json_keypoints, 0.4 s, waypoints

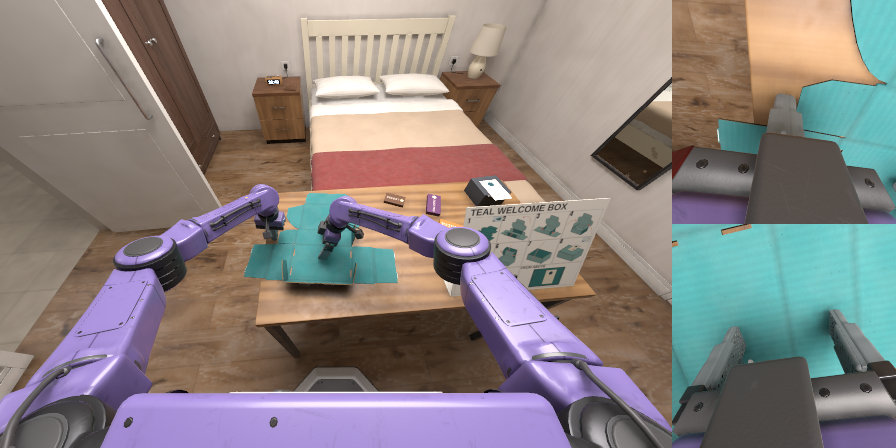R 574 46 19, 2 34 -94, 100 -4 0, 94. L 617 235 13, 1 6 -100, -4 -100 -6, 0. Base. Head 0 52. Camera 121 0 716, 62 0 -79, 0 -100 0
{"right": {"points": [571.8, 4.9, 131.5, 516.9, 48.2, 18.6, 630.7, 43.3, 18.8]}, "left": {"points": [615.5, 227.8, 132.4, 616.4, 225.1, 12.0, 617.3, 245.0, 13.3]}, "base": [0.0, 0.0, 0.000], "head": [-0.001, 0.907]}

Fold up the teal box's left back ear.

{"right": {"points": [571.0, 5.7, 120.5, 515.9, 48.8, 7.5, 629.8, 44.0, 7.7]}, "left": {"points": [616.7, 220.0, 141.3, 617.2, 216.4, 21.0, 618.1, 236.3, 22.0]}, "head": [0.001, 0.907]}
